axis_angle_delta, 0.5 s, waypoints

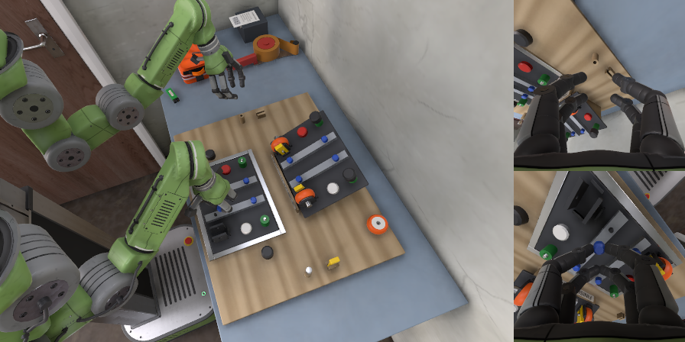R 380 -45 99, 12 2 -99, -64 77 -6, 13, tips 19 -14 146, 18 15 146, -18 5 145, -18 -5 145. L 537 281 161, 22 -22 -95, 70 72 0, 36, tips 18 26 146, 18 -26 147, -18 -26 146, -18 26 147. Base. Camera 403 -411 856, 12 48 -87, 93 -37 -8

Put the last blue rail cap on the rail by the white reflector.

right position: -2.2 0.8 -3.1; rotation: -0.19 0.90 0.39 7.8; gripper: 0.0; thumb: 0.0 1.1 -0.4; index: 0.0 -1.5 -0.6; middle: 0.0 -1.3 -0.7; ring: 0.0 1.4 -0.7
left position: 0.0 0.0 0.0; gripper: 3.6; thumb: 0.0 0.0 0.1; index: 0.0 -0.1 0.0; middle: 0.0 -0.1 0.0; ring: 0.0 0.0 0.0
base: 0.0 0.0 0.0
